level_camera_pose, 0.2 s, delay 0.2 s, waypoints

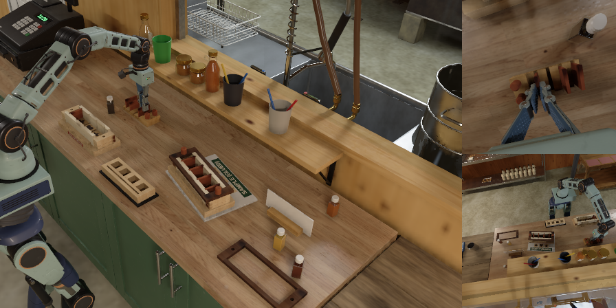R -325 1134 1778, 0 100 -1, -68 1 74, 7. Base. Camera 2103, 3 61 79, 100 -4 0
R419783695500600499432501574007 B500500500

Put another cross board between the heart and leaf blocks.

R419778695500600499432500573000
